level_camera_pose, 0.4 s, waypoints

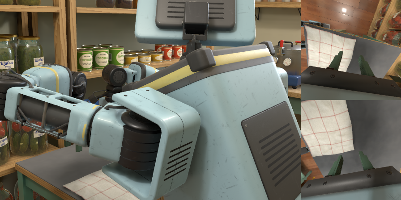R -121 429 1193, -1 100 0, -77 -1 64, 49. L -238 429 1055, -1 100 1, -76 -1 65, 49. Base. Camera 575, 1 25 97, 100 -3 0
R470607548499600500423499564049 L441607514499600501424499565049 B500500500

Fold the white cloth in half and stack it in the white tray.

R491610531499600499424500565049 L461610497500600501425499566049
